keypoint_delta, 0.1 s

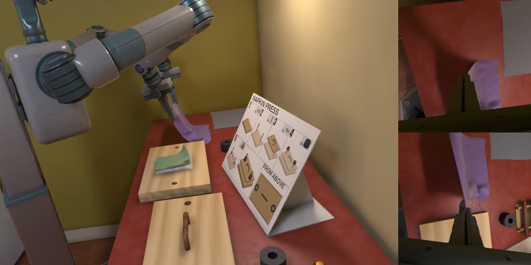R -172 412 1287, 27 95 18, 95 -23 -22, 2. L -179 414 1536, 13 99 0, 99 -13 4, 2. Base. Camera 565, -5 36 93, 99 14 0

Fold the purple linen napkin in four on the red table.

R471526499514497499505498501 L474525499501500500510499500 B500500500
